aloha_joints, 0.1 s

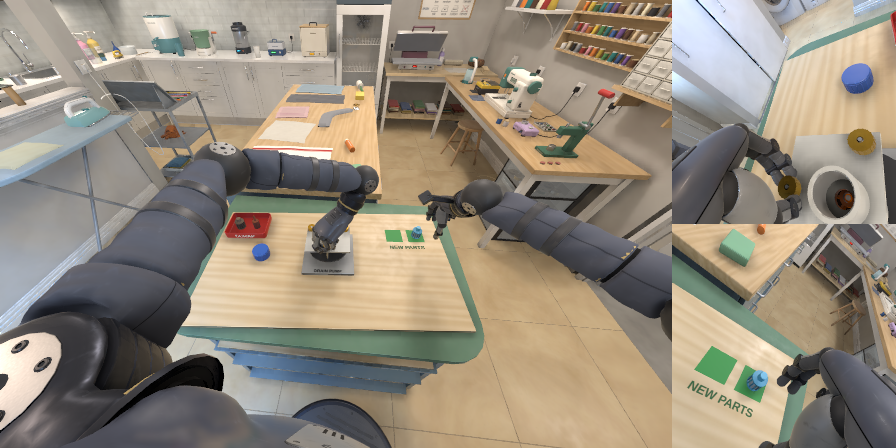R joints 81 25 -89 79 -124 58 -132, 667 -67 162, 0 0 -100, 97 26 0, 59, tips 14 9 124, 24 84 126, 6 83 125, -10 40 66, -21 39 59. L joints 89 26 -109 77 104 -107 -164, 501 210 132, 0 0 -100, 83 -55 0, 15, tips 16 -31 124, 24 -61 125, 7 -61 125, -10 -43 56, -22 -42 51. Torso joints 796. Base. Head 22 46. Camera 126 31 648, 65 26 -72, 38 -93 0
[1.560, 0.453, -1.902, 1.336, 1.824, -1.864, -2.858, 0.16, 0.016, -0.031, 0.124, 0.024, -0.061, 0.125, 0.007, -0.061, 0.125, -0.010, -0.043, 0.056, -0.022, -0.042, 0.051, 1.407, 0.442, -1.558, 1.383, -2.168, 1.008, -2.307, 0.62, 0.014, 0.009, 0.124, 0.024, 0.084, 0.126, 0.006, 0.083, 0.125, -0.010, 0.040, 0.066, -0.021, 0.039, 0.059, 0.796, 0.000, 0.000, 0.000, 0.385, 0.799]

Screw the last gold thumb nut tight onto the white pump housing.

[1.561, 0.458, -1.899, 1.340, 1.829, -1.861, -2.839, 0.00, 0.016, -0.041, 0.121, 0.023, -0.056, 0.123, 0.006, -0.057, 0.123, -0.010, -0.043, 0.056, -0.021, -0.042, 0.051, 1.408, 0.444, -1.557, 1.385, -2.169, 1.009, -2.305, 0.61, 0.015, 0.009, 0.124, 0.024, 0.084, 0.126, 0.006, 0.084, 0.125, -0.010, 0.040, 0.066, -0.021, 0.039, 0.059, 0.796, 0.000, 0.000, 0.000, 0.386, 0.799]
